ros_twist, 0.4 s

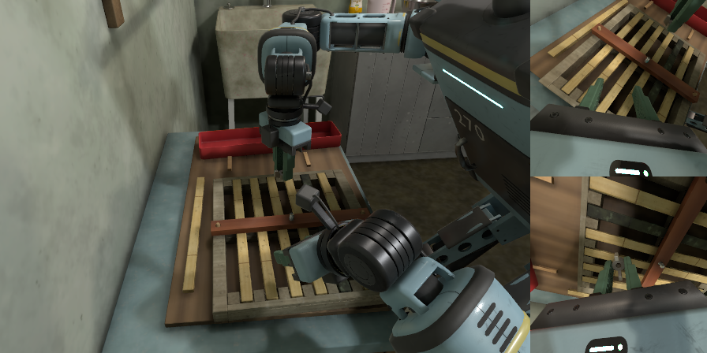R 473 -96 105, 0 -1 -100, -46 89 -1, 20. L 487 122 95, 30 -69 -66, -91 -42 2, 52. Base. Camera 583 540 539, -9 -82 -57, -99 12 -1

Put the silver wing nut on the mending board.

right_twist: {linear: {x: 0.000, y: -0.098, z: -0.004}, angular: {x: -0.02, y: 0.00, z: -0.72}}
right_gripper: {position: 0.000}
left_twist: {linear: {x: -0.009, y: -0.073, z: 0.010}, angular: {x: 0.03, y: 0.03, z: 0.69}}
left_gripper: {position: 0.052}
cmd_vel: {linear: {x: 0.000, y: 0.000}, angular: {z: 0.000}}
